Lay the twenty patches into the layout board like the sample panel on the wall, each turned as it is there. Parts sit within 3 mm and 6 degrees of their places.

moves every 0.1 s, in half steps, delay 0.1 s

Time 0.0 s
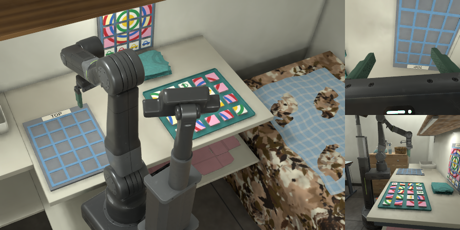C547 R453810549500600500423500437110e484706474

hold
E510496
E535488
E565478
E588470
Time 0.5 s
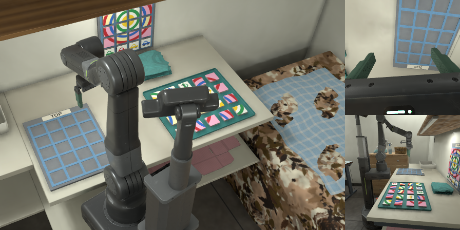C547 R453810549500600500423500437110e484706474

E590469
E570476
hold
hold
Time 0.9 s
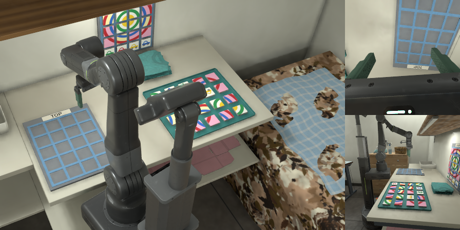C547 R453810549500600500423500437110e484706474

hold
hold
hold
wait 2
B498497498
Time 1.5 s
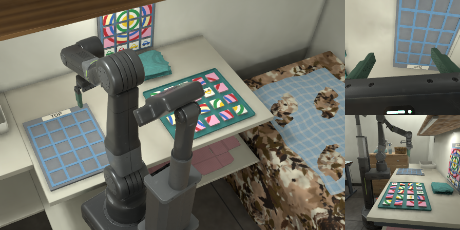C547 R453810549500600500423500437110e484706474

B493487490
B486473480
B480460471
B475452466
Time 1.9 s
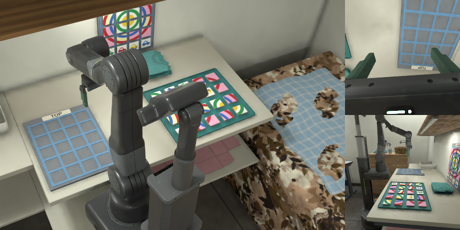C547 R461810551501600500421500439110e490706476

B473449463
B473450463
B477456467
B482465474
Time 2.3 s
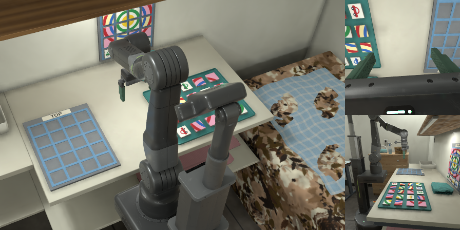C547 R496810559500600500415500448110e515706481

B489478483
hold
hold
hold
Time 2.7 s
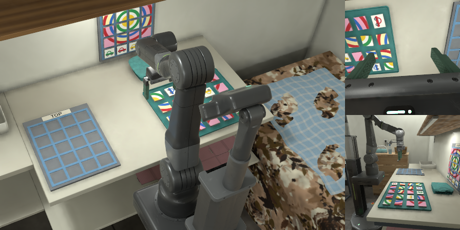C547 R513810561500600500412500453110e529706482

hold
hold
hold
hold
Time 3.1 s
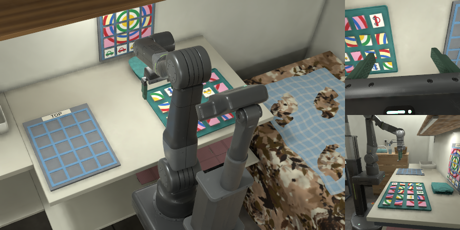C547 R512810561500600500412500452110e528706482

R503500499
R517498497504500502500
R535494492507500503500
R563490488513500506500
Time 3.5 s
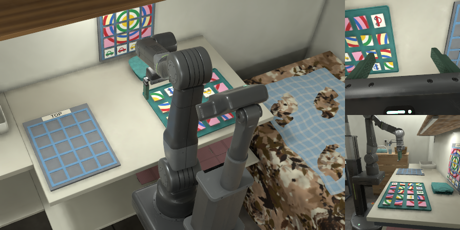C547 R514810561499600502412500452110e528706481

R586488485515500509500
R602486481519500511500
R604486480522500510500
R606486481522502510500
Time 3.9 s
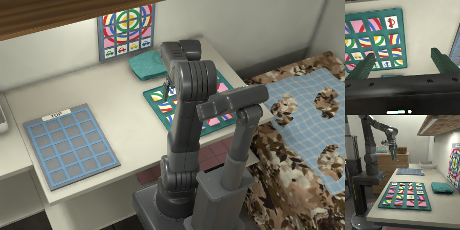C547 R533807557492599514412499452110e532706470

R606486481520502509500
R608486482520500509500
R607486484522500510500
R607484484522500510500
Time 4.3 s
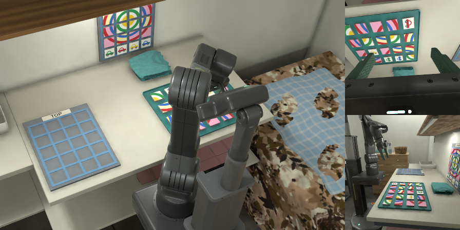C547 R556805553484594529412499452110e528707463

R605484483520500509500
R600486485520500509500
R588488486518502508500
R565490488513502506500
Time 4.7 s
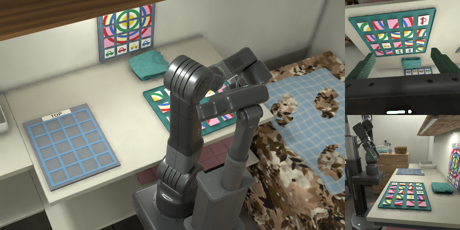C547 R577801550476587543412500452110e527706470

R539494492509500504500
R517496497
hold
hold
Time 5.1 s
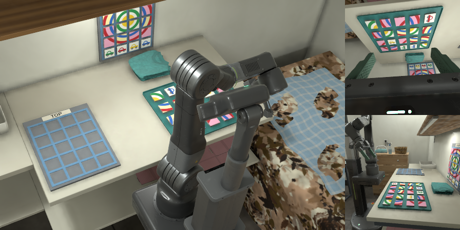C547 R585800548474584548412500453110e532706475

hold
R498500499
hold
hold
R496500500
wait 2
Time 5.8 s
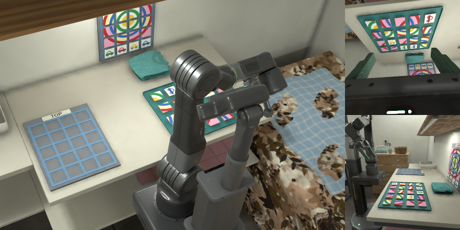C547 R585800548474584548412500453110e531706475

hold
R498506514498504499460
R495514535496510498460
R494526561495518497460
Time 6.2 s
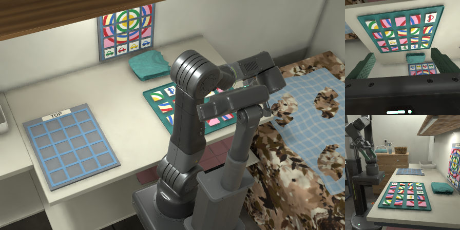C547 R585801550475584548411500455110e532706475

R493536581491526496500
R494544594487536494460
R492544598485544495477
R491544600484546497500
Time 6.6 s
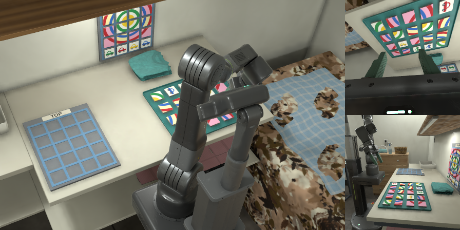C547 R584809568488589545403500475058e536706483

R491544600486546498500
R492544598486546498500
R490544597485548500500
R488544596484548501500
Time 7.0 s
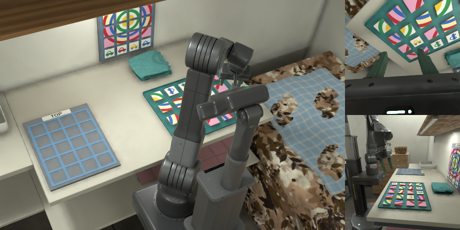C547 R582819589503594535400500509058e541709501

R488544596485546504500
R489542594484546506500
R489542594486546507500
R487544593488546507500
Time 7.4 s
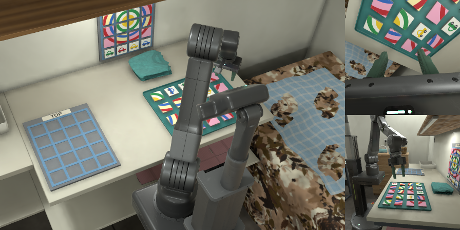C547 R580827607509597522408500538058e542719525

R485544593487546509500
R486546591487546509500
R486550591489546510500
R486558586492542512500
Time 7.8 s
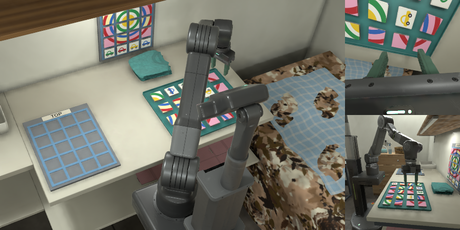C547 R577839630508599507429501570058e543734547

R486566577492538512500
R490572559496530509500
R493572543497520505500
R496556522500512504500
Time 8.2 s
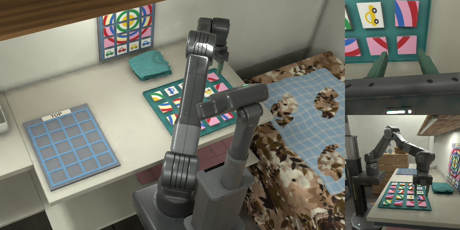C547 R574854646501600500449501586058e545755564

R498538510
R500516500
hold
R499496497
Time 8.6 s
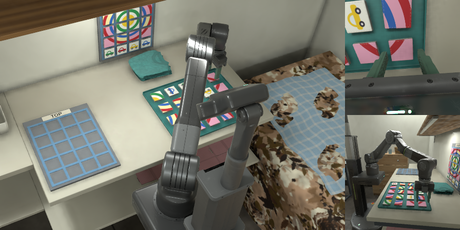C547 R574861648500600500452500588058e546763569

hold
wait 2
R499496497
hold
R500496496
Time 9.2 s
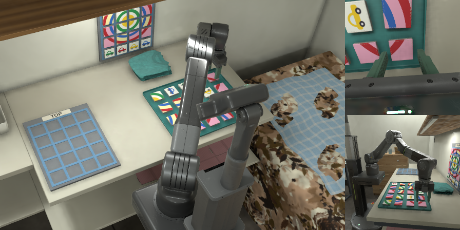C547 R574861648500600500452500588058e545762569

hold
hold
hold
R502506496
R502514496
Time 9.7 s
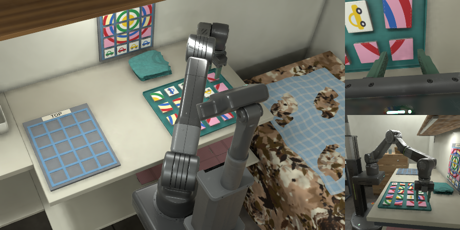C547 R574860648500600500452500588058e546762569

R502520496
R499520497
R499516497
R499510497
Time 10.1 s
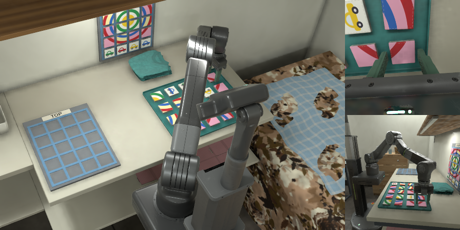C547 R574865647500600500452500588058e546764570

R499504497
hold
hold
R499498497500500500497
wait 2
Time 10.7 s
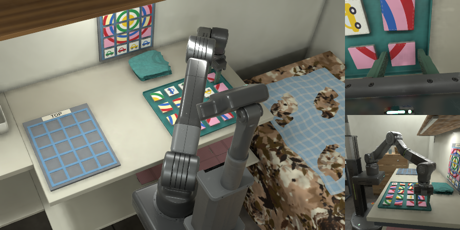C547 R574866647500600500452500588058e546765570

R501498498500500500497
hold
R499498497500500500497
hold
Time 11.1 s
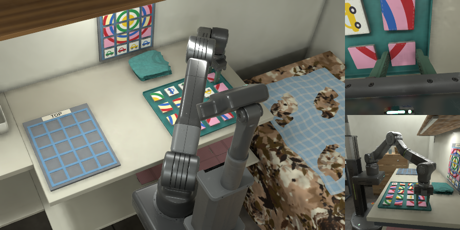C547 R575866647500600500452500588052e546765570

R499496497501500498497
hold
R499498497500500500500
R499496497
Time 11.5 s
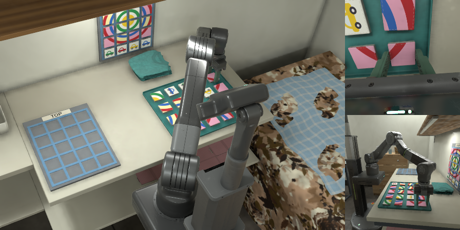C547 R574866647500600500452500588050e546765570

R499480497
R494458495
R468442483500498500500
R439438469500496500500
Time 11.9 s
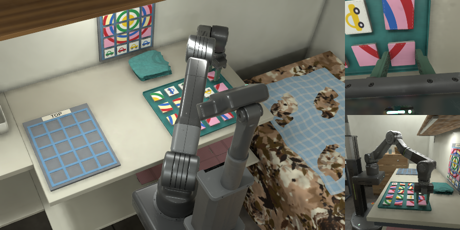C547 R574862647500600500452500588050e545762569

R415452456500492500500
R404472451500486500500
R398488448500482500500
R397494445500480500500
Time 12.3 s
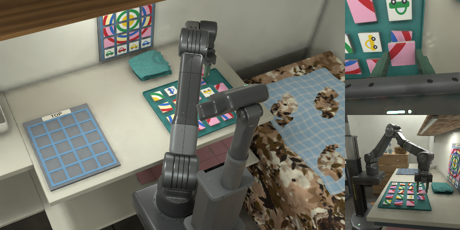C547 R558853639500600500447500584050e536749561

R397496445500476500500
R397496445500472500500
R397498447499470502500
R398498448499470502500
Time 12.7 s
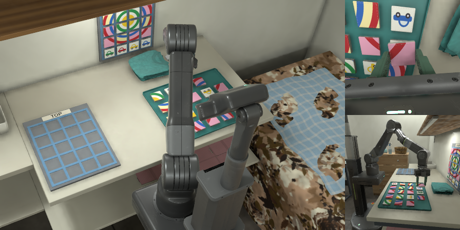C547 R536852628501600500433500574050e525740553

R399498446500470500500
R397498445500470500500
R397498447500470500500
R398498448499472502500
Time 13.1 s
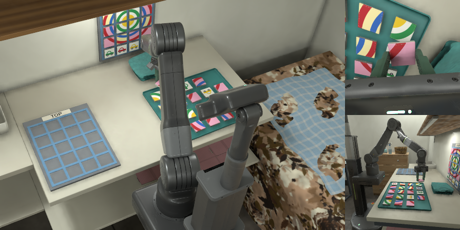C547 R517852618501600500419500559050e514734546

R398498448499472502500
R399498446500470500500
R397498445500470500500
R397498447499470502500
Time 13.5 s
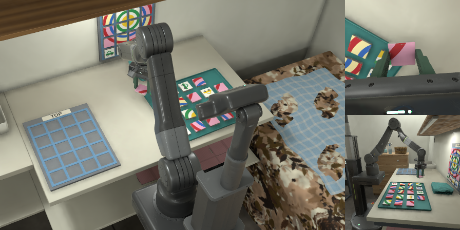C547 R492852606501600500407501538050e503731539

R398500448499470502500
R398500448500470500500
R399498446500470500500
R399498446499470502500
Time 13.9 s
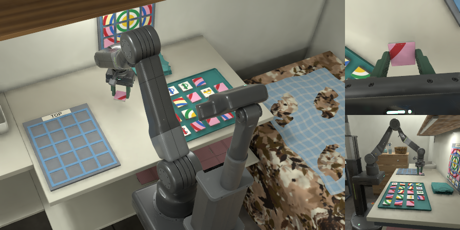C547 R473852596500600500402500519050e493730531

R400498449499472502500
R400500449500472500500
R398500448500470500500
R398498448499470502500
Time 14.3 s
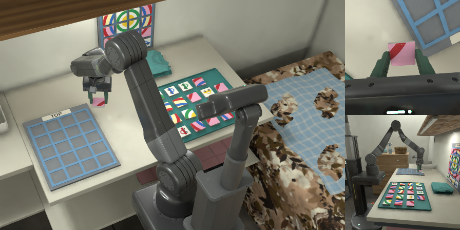C547 R451852585501600500400501497050e483731525

R401498447499470502500
R401498447499470502500
R398498448499472502500
R400500449500476500500
